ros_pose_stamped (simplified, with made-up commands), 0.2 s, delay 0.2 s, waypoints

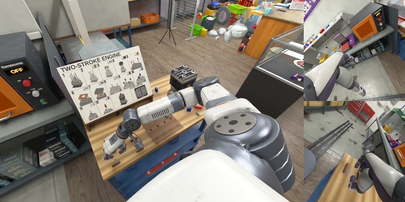R 405 -110 41, 1 2 -100, 24 97 2, 15, tips 17 25 106, 18 68 108, 7 43 74, -10 40 66, -21 39 59. L 394 467 515, 0 0 -100, -100 0 0, 96, tips 15 12 123, 21 -106 124, 4 -106 125, -13 -107 122, -28 -104 102. Base. Head -44 47. Camera 107 -55 686, 49 -48 -73, -70 -72 0
right_pose: {position: {x: 0.4048, y: -0.1104, z: 0.0411}, orientation: {x: 0.120, y: 0.993, z: 0.010, w: 0.001}}
right_gripper: {position: 0.0154}
right_thumb: {thumb_x: 0.0174, thumb_y: 0.0253, thumb_z: 0.1063}
right_index: {index_x: 0.0176, index_y: 0.0680, index_z: 0.1077}
right_middle: {middle_x: 0.0065, middle_y: 0.0433, middle_z: 0.0741}
right_ring: {ring_x: -0.0099, ring_y: 0.0404, ring_z: 0.0661}
right_little: {little_x: -0.0214, little_y: 0.0388, little_z: 0.0592}
left_pose: {position: {x: 0.3944, y: 0.4674, z: 0.5146}, orientation: {x: -0.707, y: 0.707, z: 0.001, w: 0.000}}
left_gripper: {position: 0.0960}
left_thumb: {thumb_x: 0.0150, thumb_y: 0.0120, thumb_z: 0.1231}
left_index: {index_x: 0.0211, index_y: -0.1056, index_z: 0.1242}
left_middle: {middle_x: 0.0040, middle_y: -0.1062, middle_z: 0.1253}
left_ring: {ring_x: -0.0126, ring_y: -0.1069, ring_z: 0.1215}
left_little: {little_x: -0.0282, little_y: -0.1044, little_z: 0.1022}
base: {forward: 0.0000, left: 0.0000, turn_left: 0.000}
head: {pan: -0.770, tilt: 0.819}

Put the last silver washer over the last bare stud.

right_pose: {position: {x: 0.4047, y: -0.1019, z: 0.0171}, orientation: {x: 0.103, y: 0.995, z: 0.011, w: 0.002}}
right_gripper: {position: 0.0155}
right_thumb: {thumb_x: 0.0174, thumb_y: 0.0251, thumb_z: 0.1063}
right_index: {index_x: 0.0177, index_y: 0.0681, index_z: 0.1076}
right_middle: {middle_x: 0.0066, middle_y: 0.0432, middle_z: 0.0736}
right_ring: {ring_x: -0.0100, ring_y: 0.0396, ring_z: 0.0654}
right_little: {little_x: -0.0212, little_y: 0.0388, little_z: 0.0593}
left_pose: {position: {x: 0.3936, y: 0.4676, z: 0.5151}, orientation: {x: -0.707, y: 0.707, z: 0.000, w: 0.000}}
base: {forward: 0.0000, left: 0.0000, turn_left: 0.001}
head: {pan: -0.762, tilt: 0.820}
